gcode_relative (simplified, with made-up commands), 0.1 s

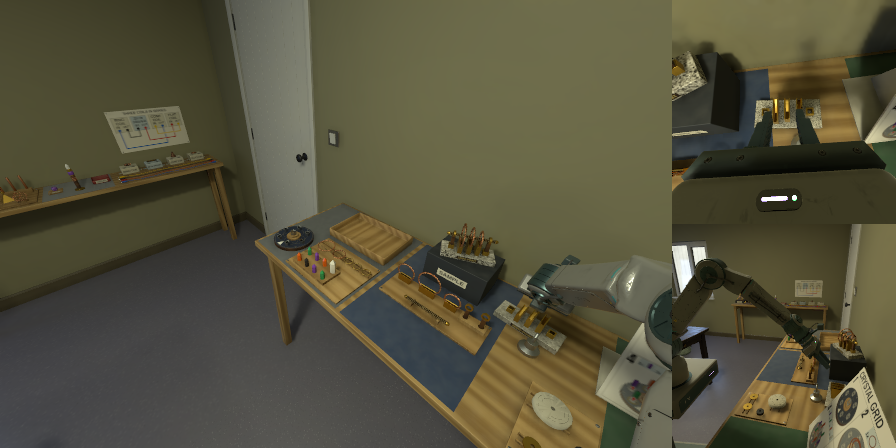R 743 61 166, 67 -12 -73, -19 -98 -1, 33. Base. Camera -6 205 728, 66 53 -53, 62 -78 0

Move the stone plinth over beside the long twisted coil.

G91 G1 X3.3 Y-1.0 Z-7.2 A0.9 B1.8 C-0.6 S59.0
